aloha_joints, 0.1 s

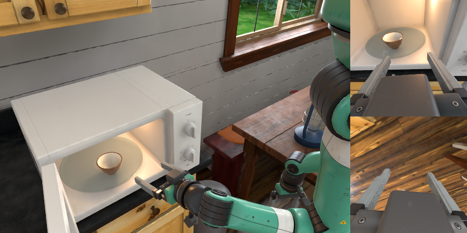R joints -42 33 21 0 -54 42, 273 42 735, 0 0 -100, 0 -100 0, 80. L joints 76 -16 120 55 -53 -56, 238 507 1031, 80 53 -29, 55 -83 0, 80. Torso joints 383. Camera -307 503 1573, 83 -10 -55, -12 -99 -1
[1.330, -0.280, 2.096, 0.958, -0.917, -0.977, 1.00, -0.725, 0.579, 0.364, 0.000, -0.942, 0.725, 1.00, 0.383]

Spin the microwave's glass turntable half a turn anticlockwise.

done
